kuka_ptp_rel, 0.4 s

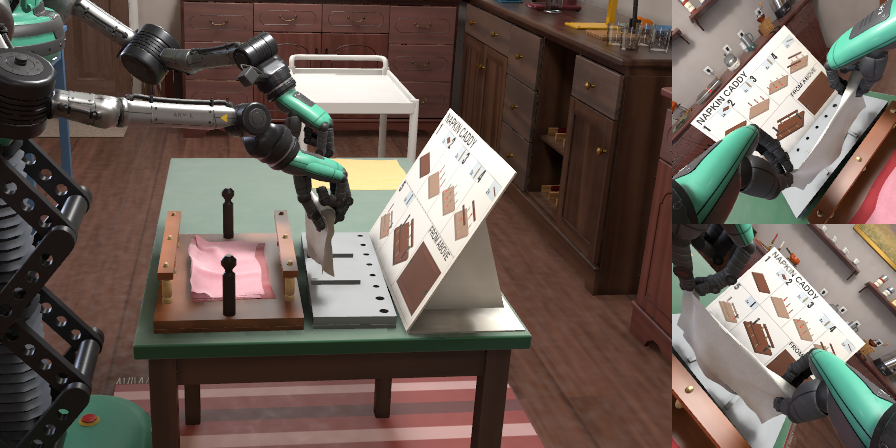R joints 42 64 -54 94 54 -36 17, 545 -323 911, 18 0 -98, 95 26 17, 0, tips 13 35 125, 20 48 121, 4 49 121, -10 38 59, -21 37 55. L joints 55 -4 -57 69 21 -72 37, 533 -136 944, -1 -2 -100, -94 34 0, 0, tips 12 -36 125, 21 -47 121, 4 -49 120, -10 -38 58, -21 -37 55. Torso joints 324. Base. Camera 374 -1683 1406, 13 93 -34, 99 -13 3

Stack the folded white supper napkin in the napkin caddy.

R: PTP_REL {A1 -1.38, A2 0.77, A3 -0.25, A4 1.10, A5 -1.56, A6 0.76, A7 1.42}
L: PTP_REL {A1 1.00, A2 2.01, A3 -3.78, A4 1.42, A5 2.30, A6 1.17, A7 2.55}
